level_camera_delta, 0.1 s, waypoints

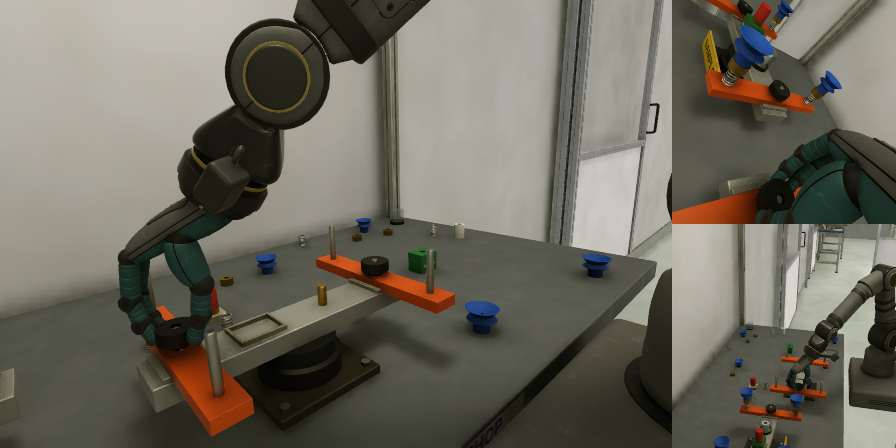R -140 150 286, 1 100 -2, -97 1 24, 23, tips 13 22 104, 18 57 105, 3 58 105. Base. Camera 247, -1 23 97, 100 6 0

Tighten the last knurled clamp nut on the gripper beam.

R499500501502544500486t501514496i500490498m500493498 B500500500
